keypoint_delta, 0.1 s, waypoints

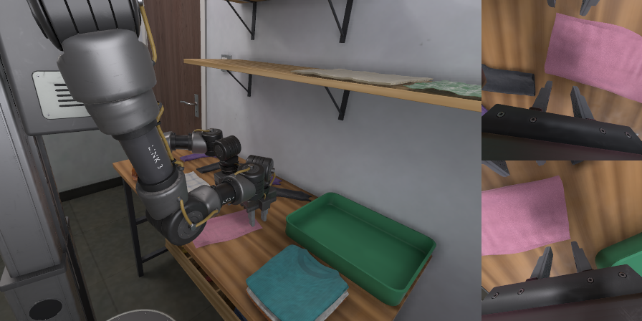R 86 537 705, 7 99 11, 85 -12 51, 37. L 0 526 808, 15 99 1, -85 13 -50, 37. Base. Camera 585, 2 41 91, 100 -5 0

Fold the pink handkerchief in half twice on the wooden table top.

R501503507492499502492502502 L518507501494498494494502494 B500500500
